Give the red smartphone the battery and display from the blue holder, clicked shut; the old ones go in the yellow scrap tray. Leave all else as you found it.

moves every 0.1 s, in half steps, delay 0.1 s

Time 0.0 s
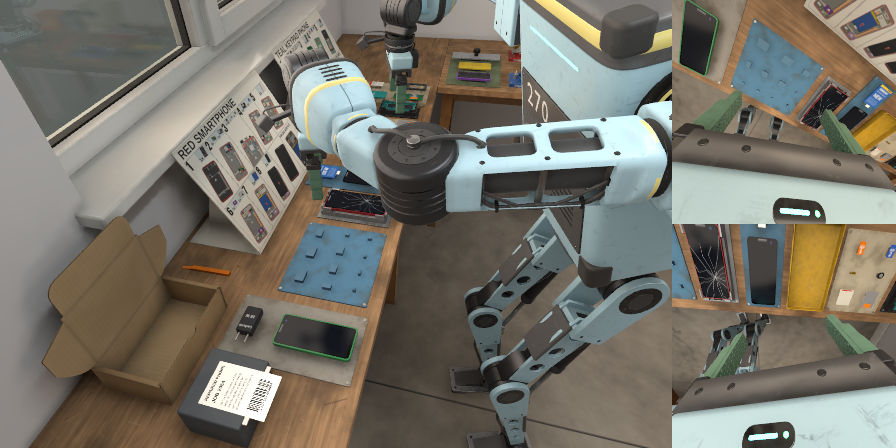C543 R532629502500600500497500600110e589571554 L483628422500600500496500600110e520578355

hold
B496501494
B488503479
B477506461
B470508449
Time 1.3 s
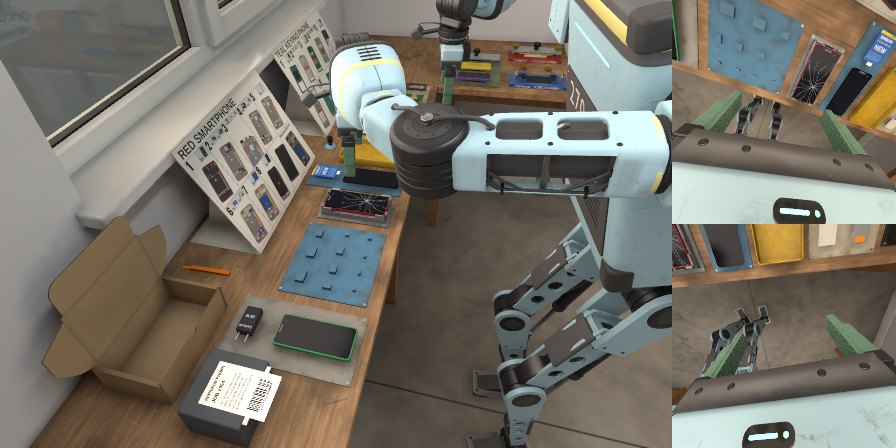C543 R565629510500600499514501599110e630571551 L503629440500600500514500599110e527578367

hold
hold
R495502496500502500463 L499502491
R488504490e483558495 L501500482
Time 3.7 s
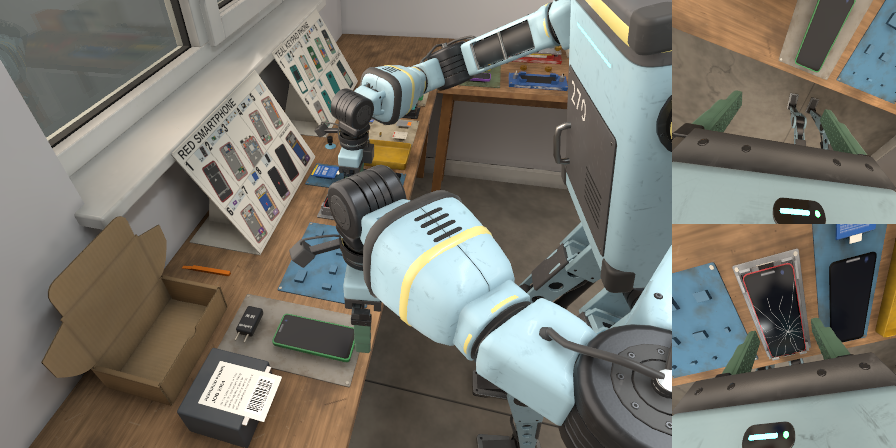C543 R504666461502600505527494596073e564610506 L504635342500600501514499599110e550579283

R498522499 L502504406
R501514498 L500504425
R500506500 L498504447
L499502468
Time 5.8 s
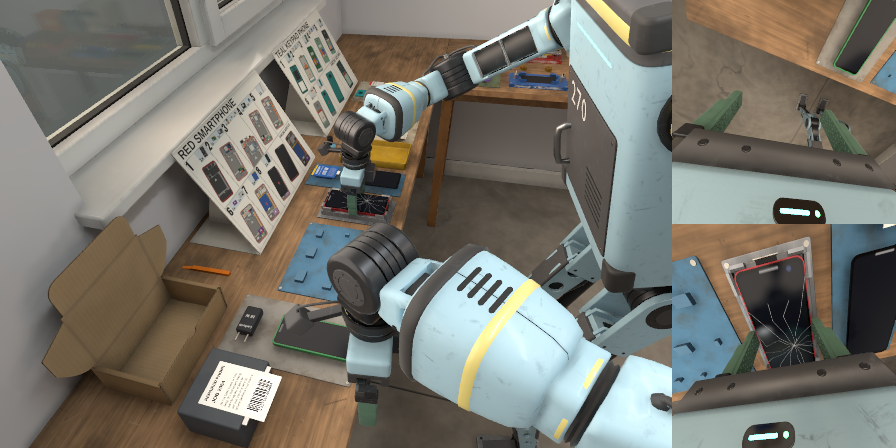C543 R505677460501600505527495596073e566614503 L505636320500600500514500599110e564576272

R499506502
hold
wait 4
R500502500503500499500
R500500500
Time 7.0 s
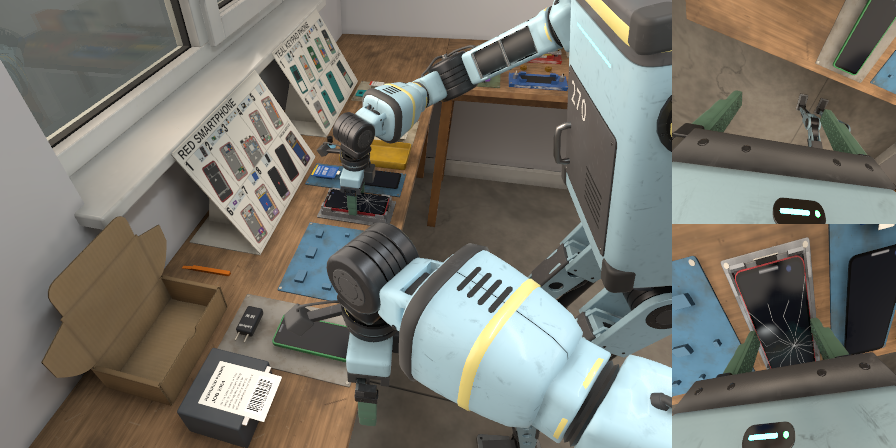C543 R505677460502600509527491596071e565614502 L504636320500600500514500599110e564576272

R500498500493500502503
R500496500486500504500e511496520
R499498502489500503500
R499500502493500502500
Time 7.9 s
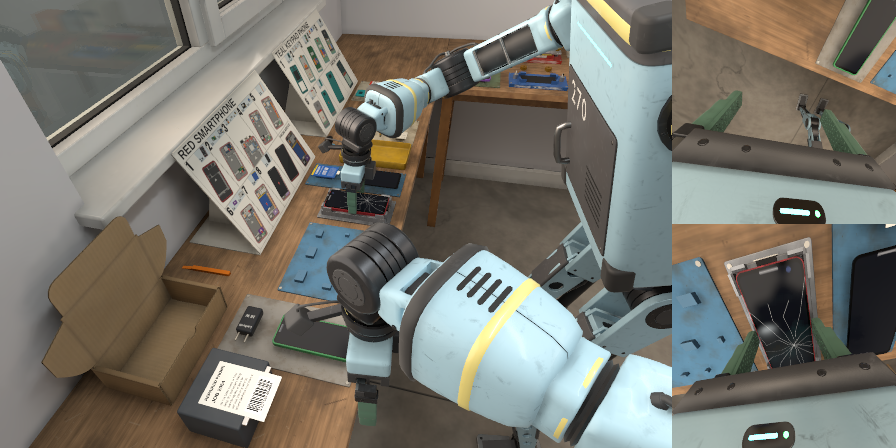C543 R505676461500600500527500596073e567614505 L504636320500600500514500599110e564576272

hold
hold
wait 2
R500498500
R500494500
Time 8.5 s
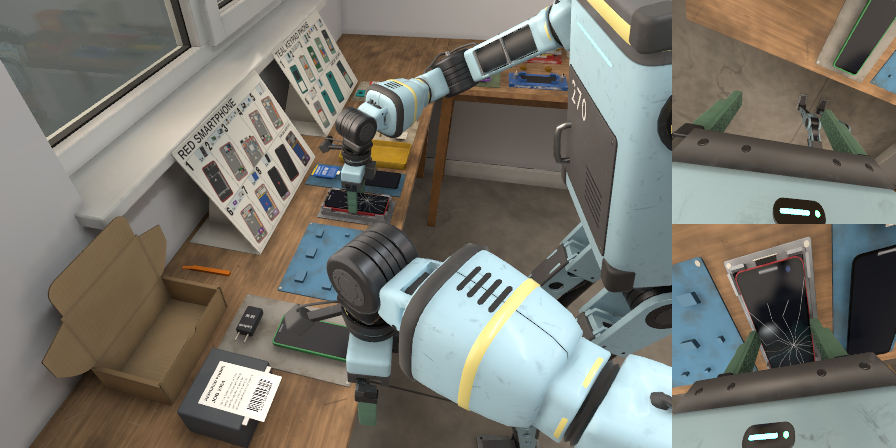C543 R505676461500600500528500596070e568614505 L504636320500600500514500599110e564576272

R500488500
R500484500
R503474511
R506468527
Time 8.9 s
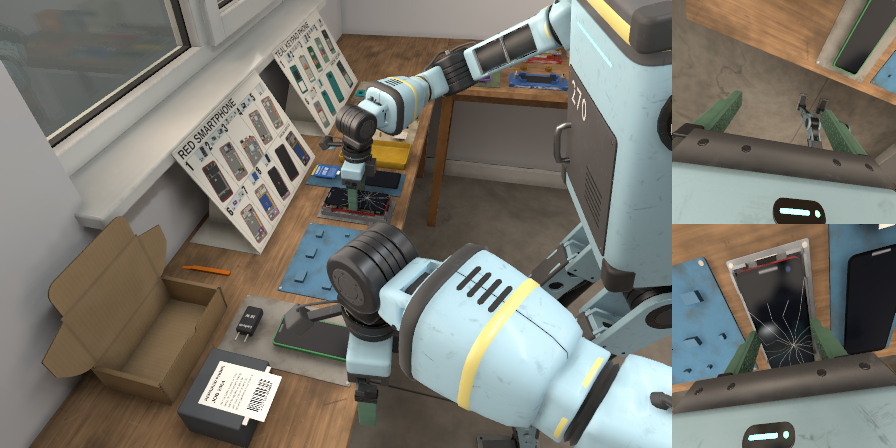C543 R505674461500600500527500596070e567613506 L504636320500600500514500599110e564576272

R516468557
R525476583
R529484601499500497500
R530490606
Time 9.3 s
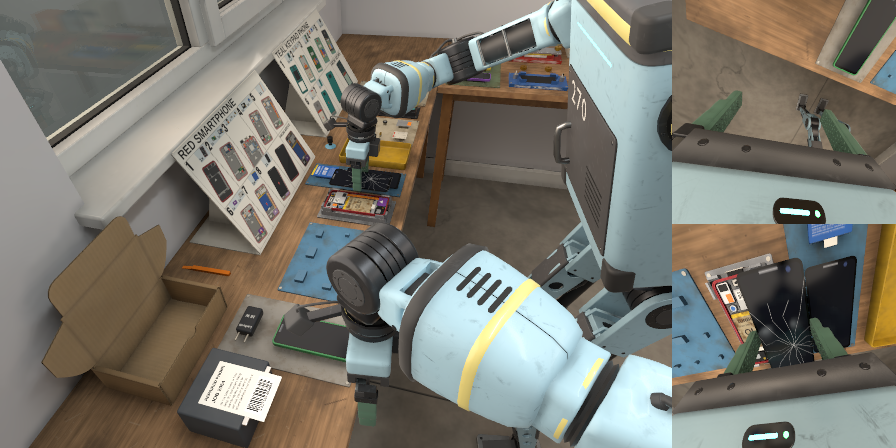C543 R509668475499600500527500596070e572610515 L504636320500600500514500599110e564576272

R531496608
R530500608e553474558
R530506608e551472551
R530510606
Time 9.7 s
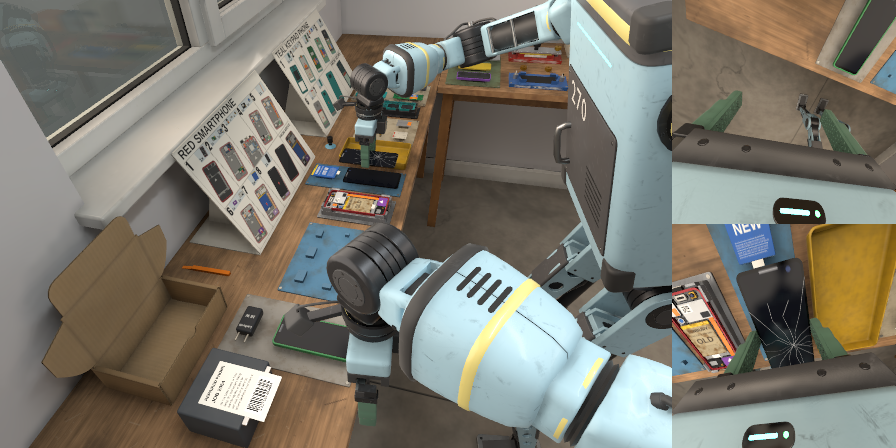C543 R515667501500600500527500596070e586604531 L505636320500600500514500599110e564576272

R528514599
R526518585
R518520562
R509518538
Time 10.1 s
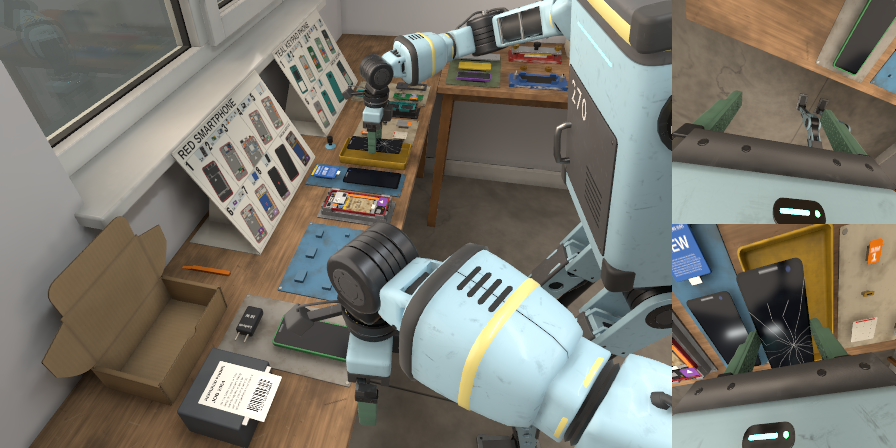C543 R520670518500600500527500596070e593602536 L505636320500600500514500599110e564576272

R505516516
R502510507
R501506503
R500502500
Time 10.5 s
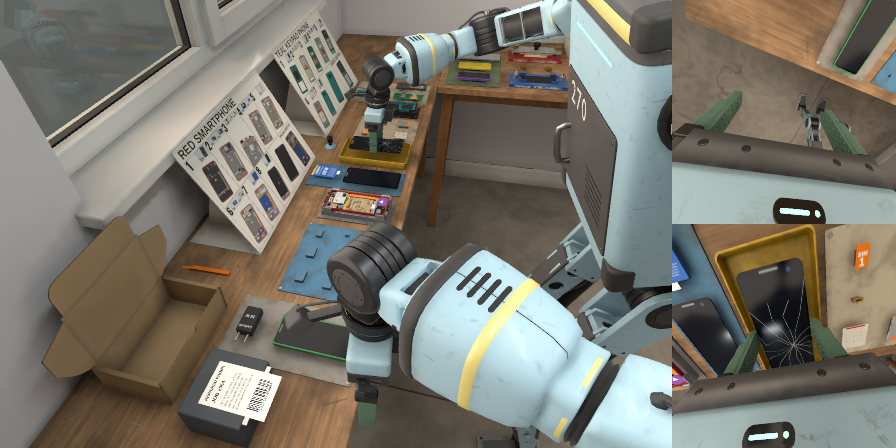C543 R521673522500600500527500596070e595602537 L504636320500600500514500599110e564576272

hold
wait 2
R498512499
R496526499
R499534497
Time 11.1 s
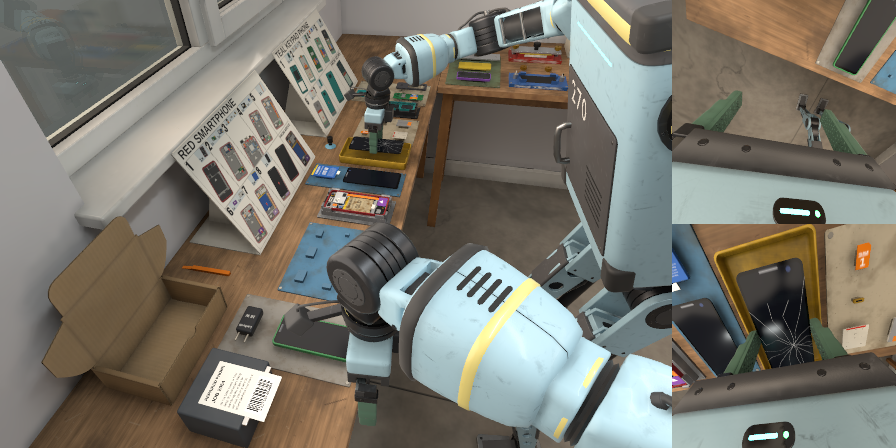C543 R521674522500600500527500596070e595603537 L504636320500600500514500599110e564576272

R498532499
R500524500
R498516499
R500510500
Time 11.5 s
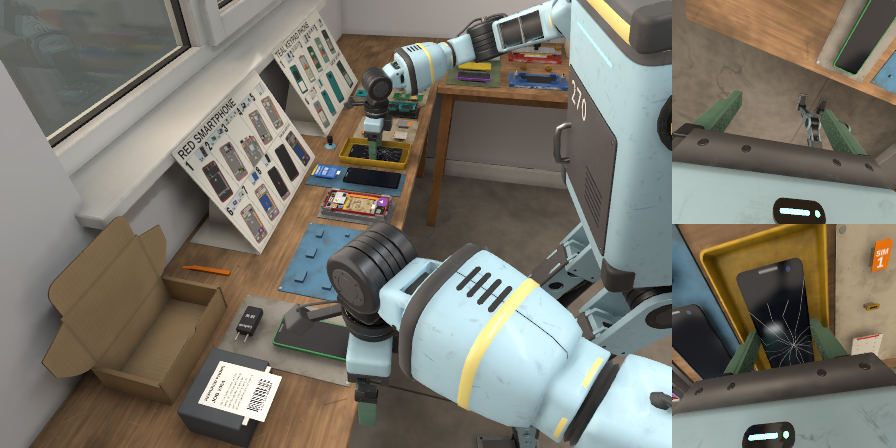C543 R521681522500600500527500596070e594605535 L504636320500600500514500599110e564576272

R500506500500500500510
R500502500500500500506
hold
hold
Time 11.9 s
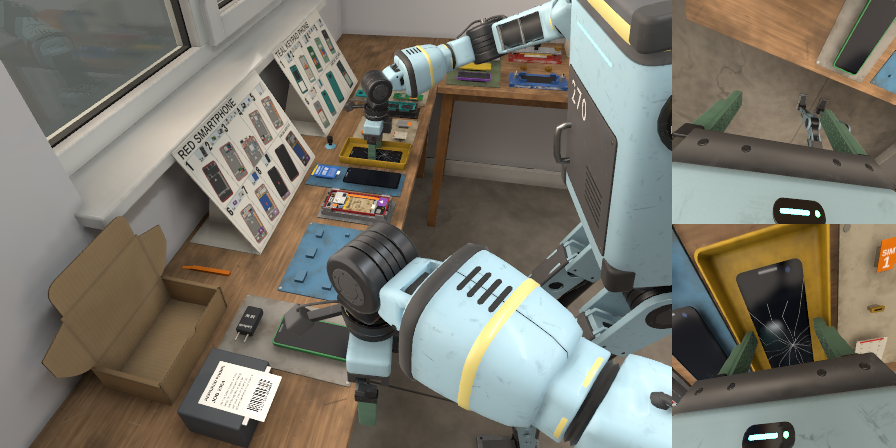C543 R520682522500600500527500596075e594606534 L504636320500600500514500599110e564576272

hold
hold
R500484500
R501466498
R499458491
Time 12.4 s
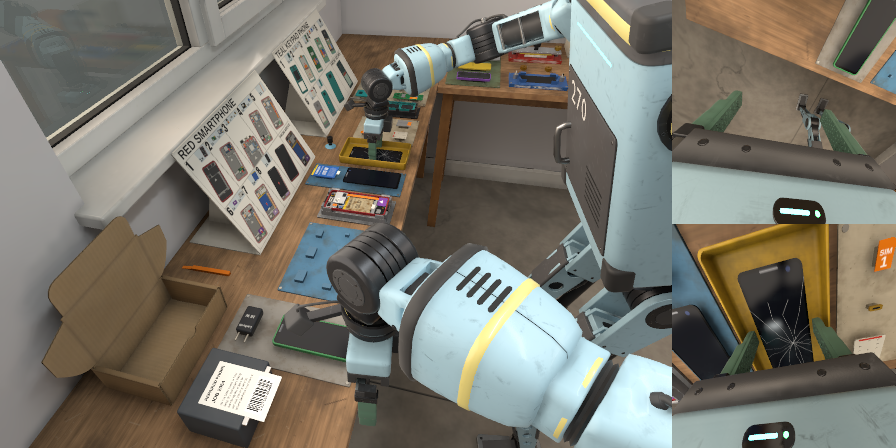C543 R520680522500600500527500596076e594606534 L504636320500600500514500599110e564576272

R496460478501500503460
R494466452503500509460
R491472426504500514460e499498502
R493478408504500516464
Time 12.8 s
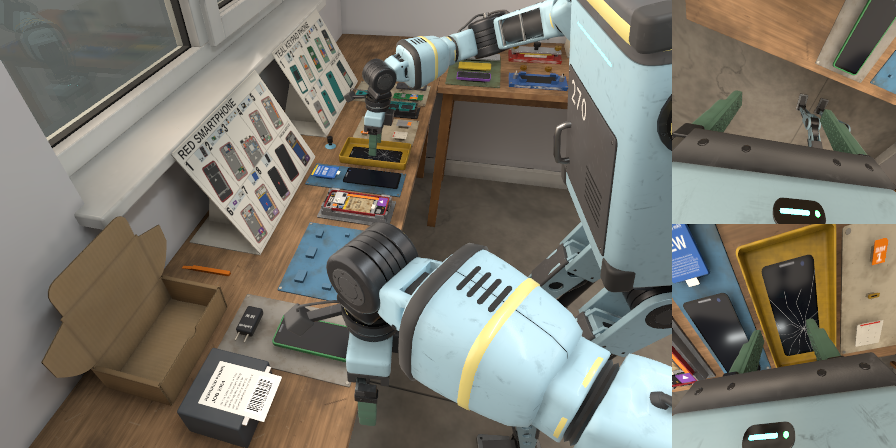C543 R520672514495600502527500596053e595603536 L504636320500600500514500599110e564576272

R489482400505500516500
R490488398505500516500
R490492398505500518500
R490494398505500518500
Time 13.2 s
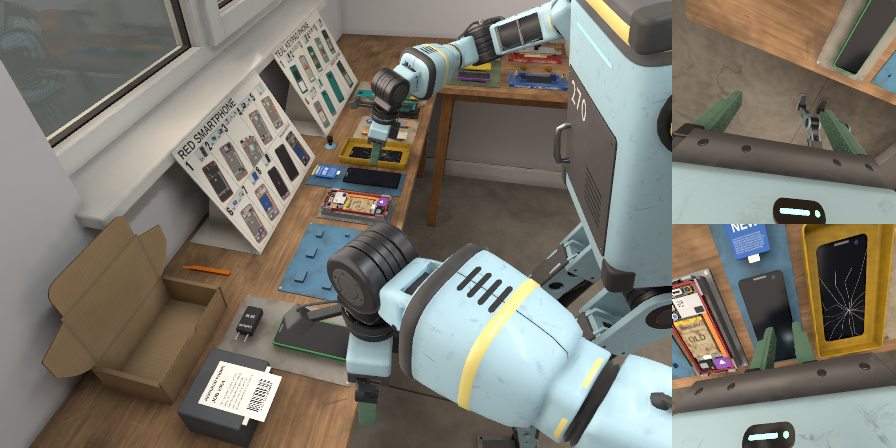C543 R518668493483598506528499596024e592607533 L504636320500600500514500599110e564576272

R490496398505498518500
R488500398505498518500e466530454
R489504400505500518500e463530449
R490508411504500516500
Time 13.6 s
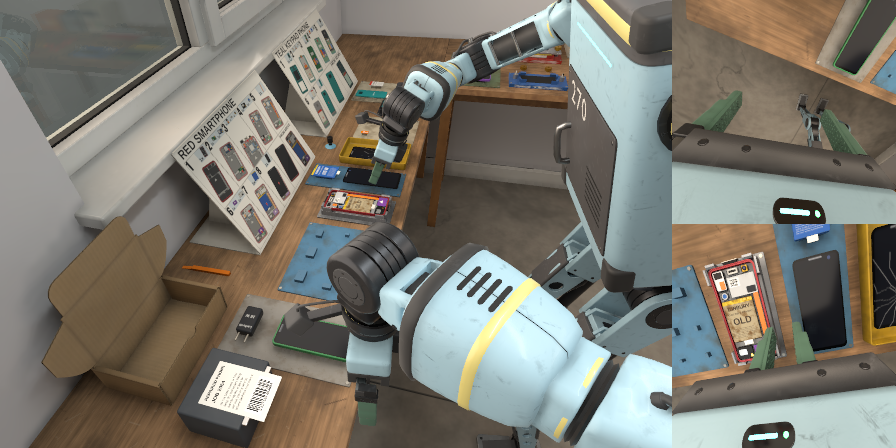C543 R516668471469595509528500596024e586614524 L504636320500600500514500599110e564576272

R493514427503500511500
R494514450503500509500
R498514472502498507500
R500512487
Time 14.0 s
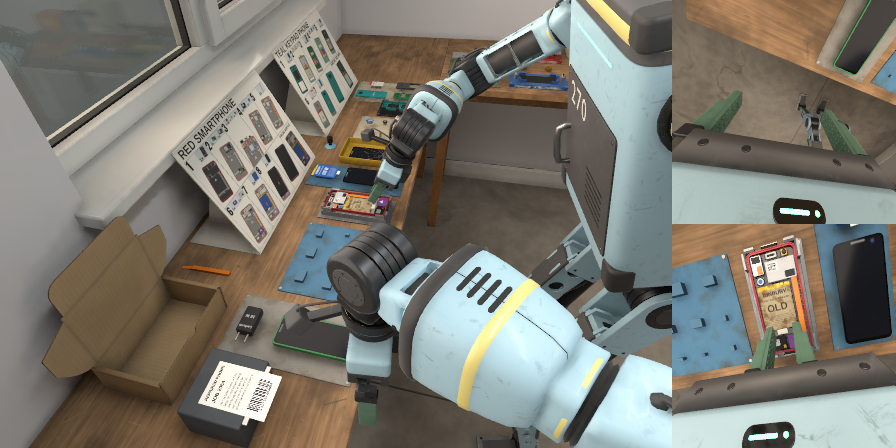C543 R515670457462592512528499596024e581620514 L504636320500600500514500599110e564576272

R500510494
hold
R500502500
hold
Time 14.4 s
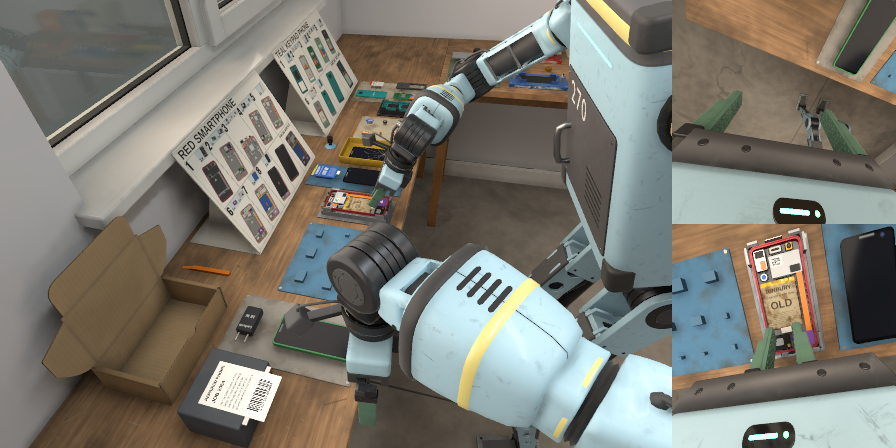C543 R515672456461591511527500596024e581621513 L504636320500600500514500599110e564576272

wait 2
R497512503500502500500
R494522505
R494522505500502500500
R497514503
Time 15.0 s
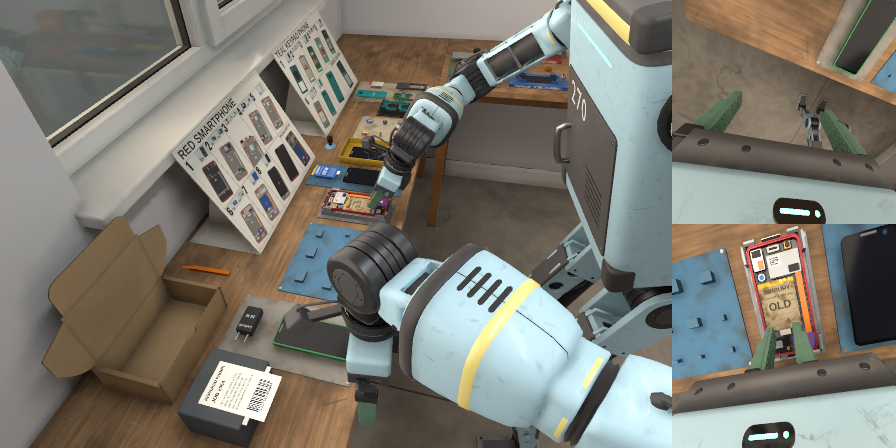C543 R514675457461591512528500596024e581622512 L504636320500600500514500599110e564576272

R499510502
R500508500
hold
hold
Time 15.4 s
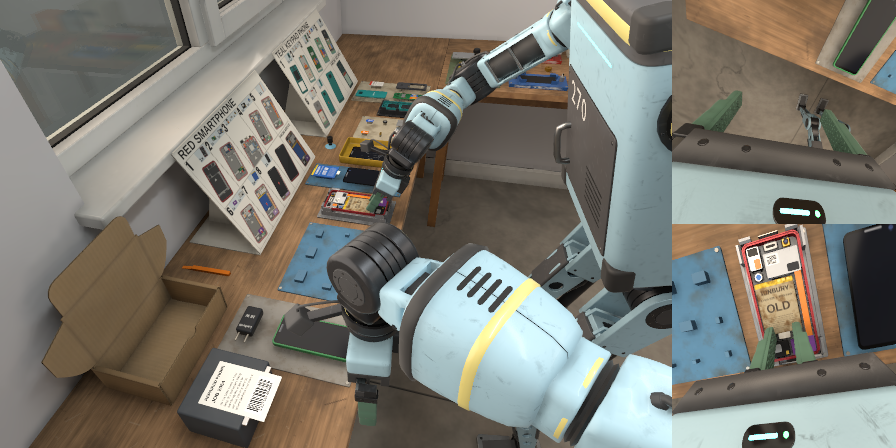C543 R513677457461591512529500596024e582622512 L505636320500600500514500599110e564576272

R500504500500500500476
hold
hold
hold
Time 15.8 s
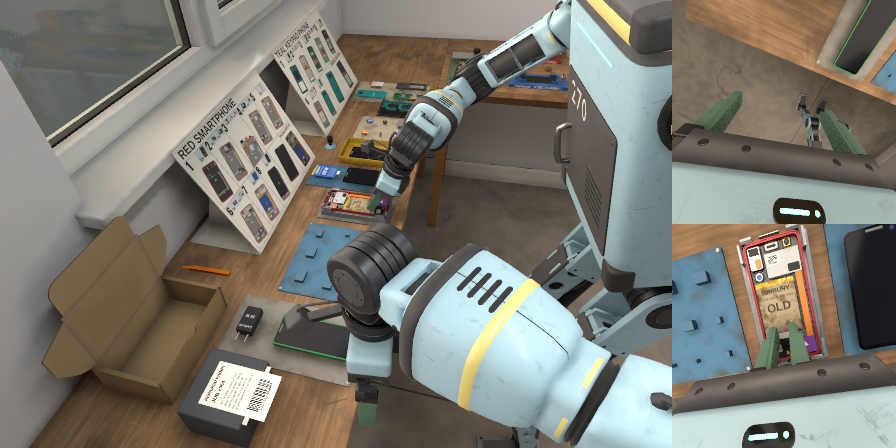C543 R513677457460591511529501596015e582623512 L505636320500600500514500599110e564576272

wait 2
R501488503
R502474507
R506464527e502478528
R511466552
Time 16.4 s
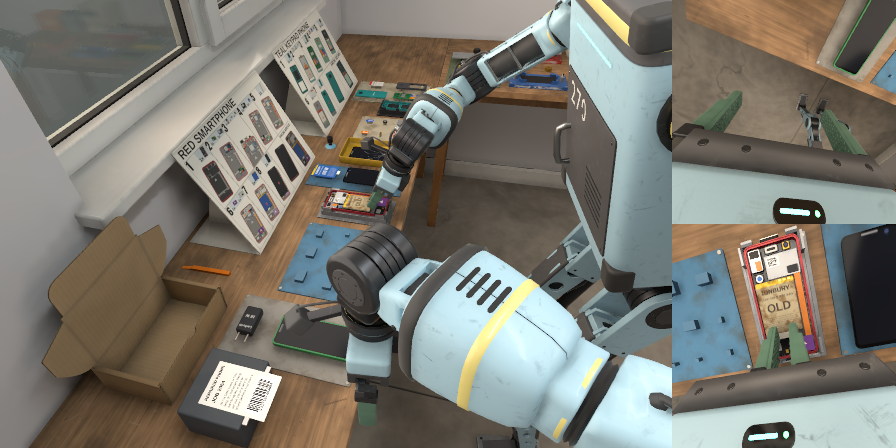C543 R514673458461591512529500596015e582620515 L504636320500600500514500599110e564576272

R518472579
R523482595
R525488602
R525492602
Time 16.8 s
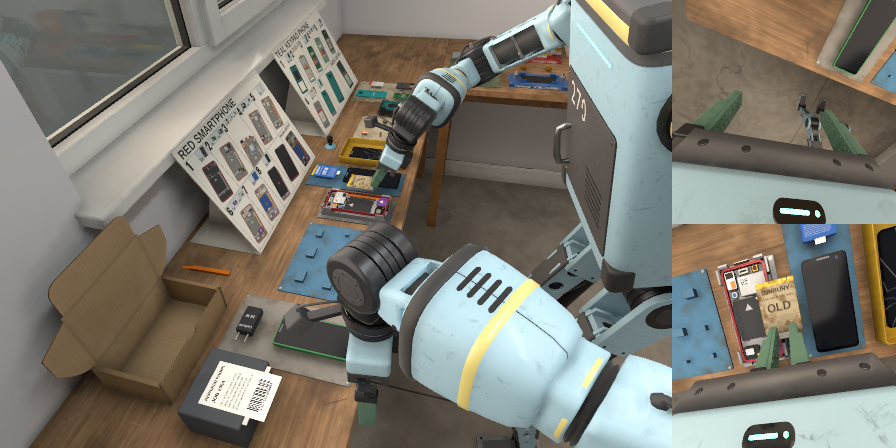C543 R517668473461591512529500596015e589615525 L504636320500600500514500599110e564576272

R527496603e561448561
R526500604
R524504604
R525508602
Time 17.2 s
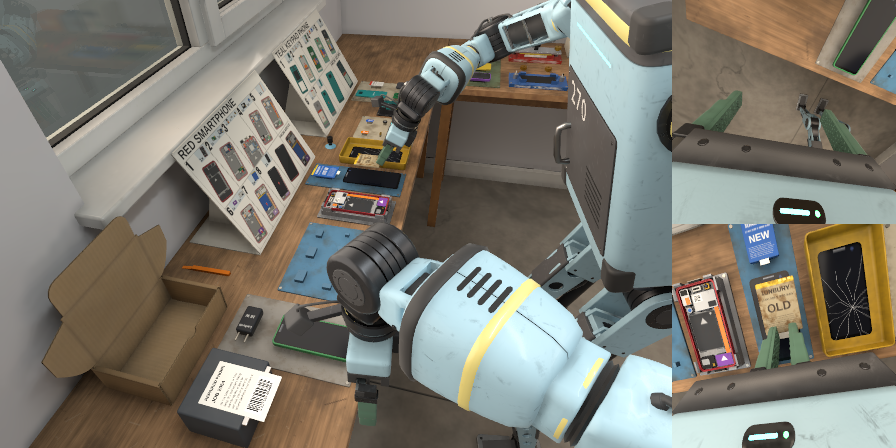C543 R522667495460591512528500596015e602605538 L504636320500600500514500599110e564576272

R522512591
R520516577
R513518554
R508518534
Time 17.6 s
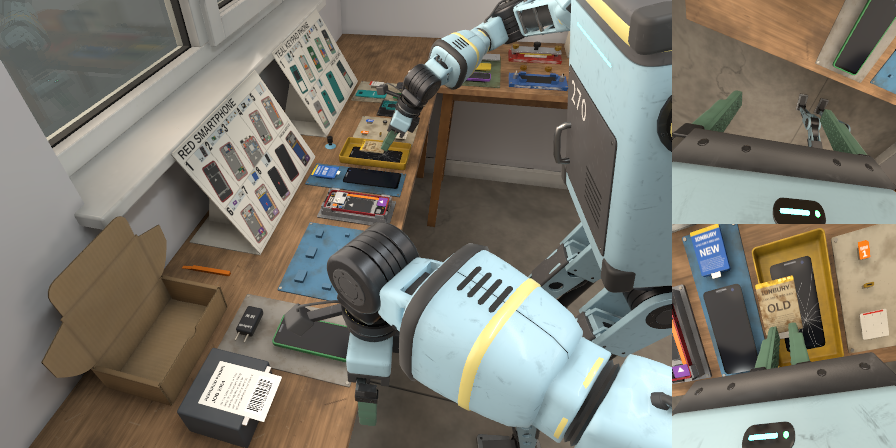C543 R527670515460591512528500596015e612596545 L505636320500600500514500599110e564576272

R504514516
R503510505
hold
R500502500
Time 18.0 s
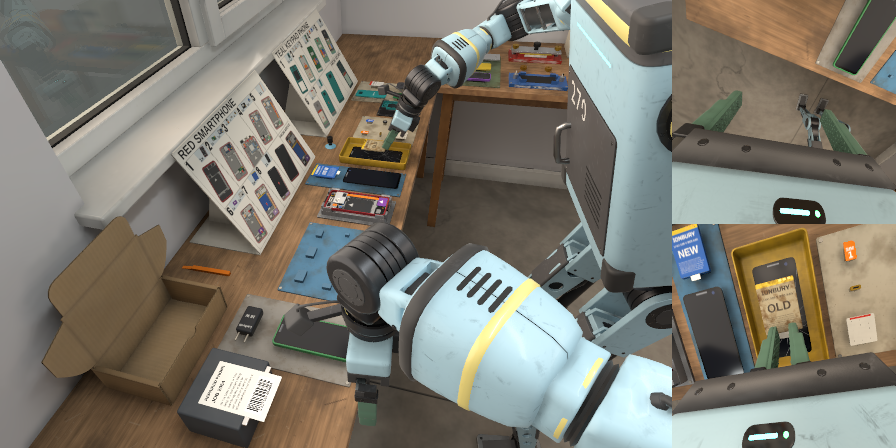C543 R528673520460591512528500596015e614595545 L504636320500600500514500599110e564576272

hold
hold
R497516503498500499500
R494530505
R495532503
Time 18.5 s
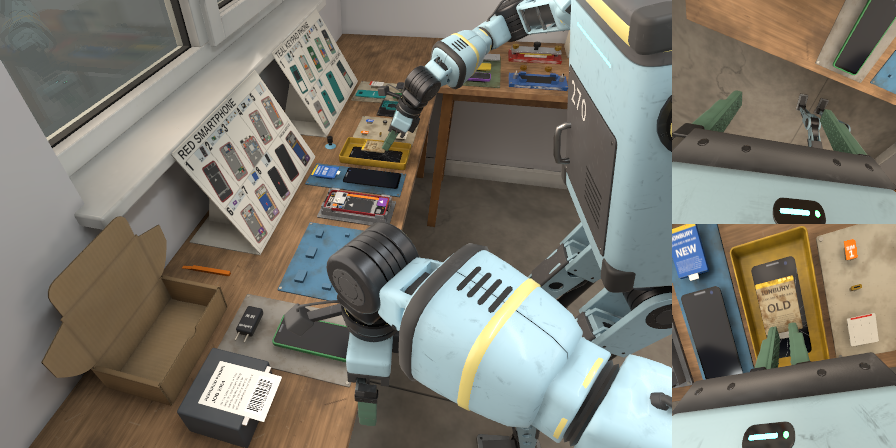C543 R527674520460591511528500596015e614596545 L504636320500600500514500599110e564576272

R497524503
R497516501
R500510500500500500510
R500504500500500500509
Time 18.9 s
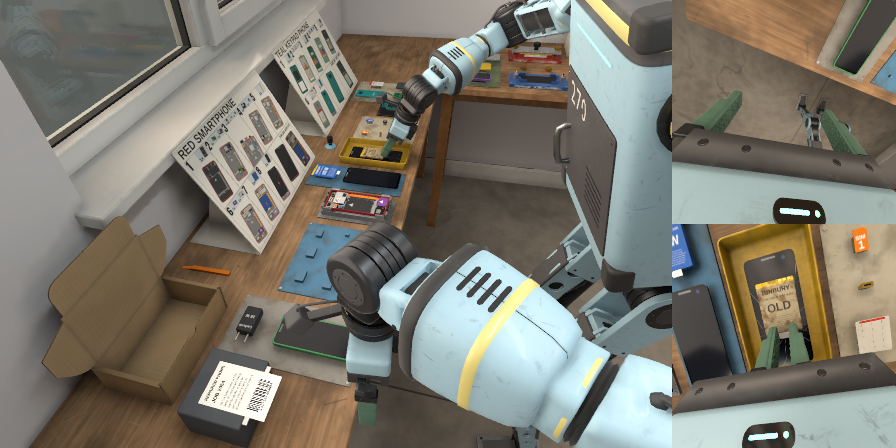C543 R527680520461591511528501596015e613599544 L504636320500600500514500599110e564576272

hold
hold
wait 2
R500482500
R498464499
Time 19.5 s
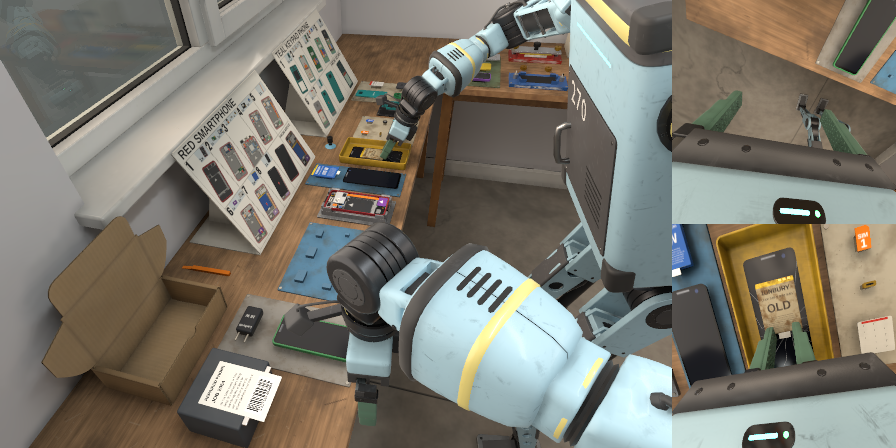C543 R527680520461591511528501596024e613599544 L504636320500600500514500599110e564576272

R484454491
R465458477500500500532e472496496
R439466460
R418474447
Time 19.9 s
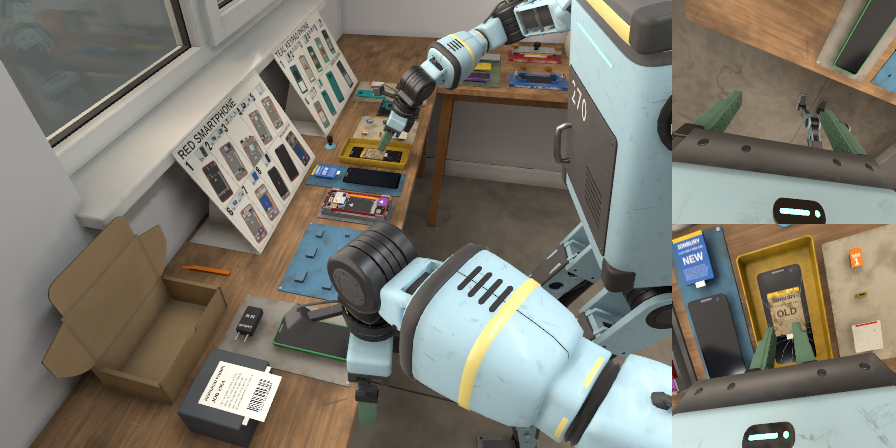C543 R523672518460591511528501596028e611597544 L505636320500600500514500599110e564576272

R408486440
R405494441502498501500
R413506444
R425514452
